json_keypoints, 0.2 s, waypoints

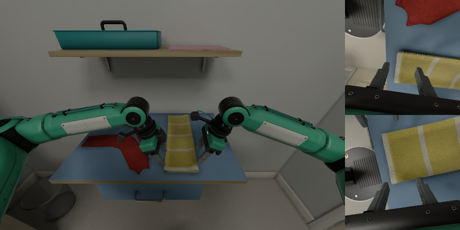R 456 -107 901, 3 34 -94, 100 -7 1, 55. L 444 36 900, -2 -33 -94, 100 -6 0, 53. Base. Head 0 33. Camera 144 -1 1285, 83 0 -55, 0 -100 0
{"right": {"points": [451.8, -147.9, 1013.4, 418.5, -104.3, 900.2, 493.4, -109.8, 901.0]}, "left": {"points": [446.7, 76.2, 1013.4, 480.1, 33.8, 900.3, 407.5, 38.3, 900.5]}, "base": [0.0, 0.0, 0.000], "head": [-0.001, 0.579]}

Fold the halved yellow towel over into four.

{"right": {"points": [441.8, -153.0, 1012.0, 405.8, -111.0, 899.1, 480.9, -112.6, 899.5]}, "left": {"points": [445.5, 78.2, 1013.6, 480.2, 36.4, 900.6, 407.5, 37.8, 901.1]}, "base": [0.0, -0.1, 0.000]}
